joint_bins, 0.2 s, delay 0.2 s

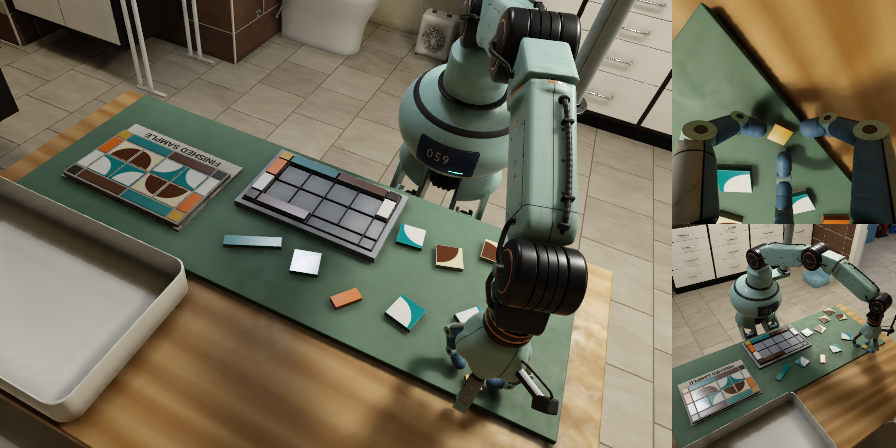R joints -16 59 45 -3 68 85, 638 187 870, 0 0 -100, 37 -93 0, 40, tips 0 -29 132, 24 14 133, -24 14 132. Torso joints 260. Base. Camera 1034 91 1516, -65 -23 -72, -42 90 9

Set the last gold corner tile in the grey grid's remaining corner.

128 129 127 128 128 128 73 128 128 128 128 128 128 128 128 128 128 128 128 128
